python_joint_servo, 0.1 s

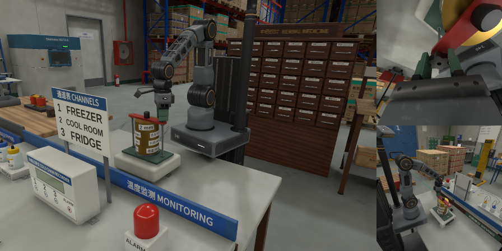R joints -10 -5 132 0 54 -143, 355 50 273, 0 0 -100, -47 -88 0, 37. Torso joints 513. Base. Camera 956 799 546, -68 -67 -31, -71 70 3
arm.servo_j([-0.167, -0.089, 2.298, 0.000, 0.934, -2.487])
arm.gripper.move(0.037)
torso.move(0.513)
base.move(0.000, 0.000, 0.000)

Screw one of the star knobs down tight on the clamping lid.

arm.servo_j([-0.173, -0.082, 2.300, 0.000, 0.925, -2.002])
arm.gripper.move(0.000)
